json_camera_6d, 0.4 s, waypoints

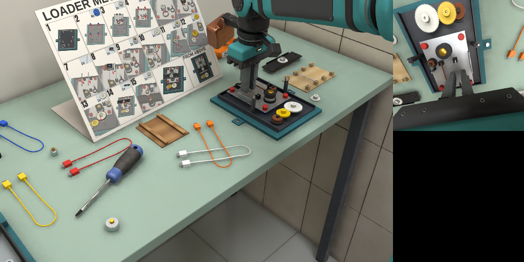R 128 -112 1076, 1 80 60, -74 41 -53, 13. Base. Camera 1460, 0 -80 -61
{"arm": {"position": [0.128, -0.112, 1.076], "rotation": [0.670, 0.444, -0.595, -0.742, 0.410, -0.531], "gripper": 0.013}, "base": [0.000, 0.000, 0.000]}

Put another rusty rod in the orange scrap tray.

{"arm": {"position": [0.147, -0.140, 1.077], "rotation": [0.670, 0.444, -0.595, -0.742, 0.410, -0.531], "gripper": 0.013}, "base": [0.000, 0.000, 0.000]}
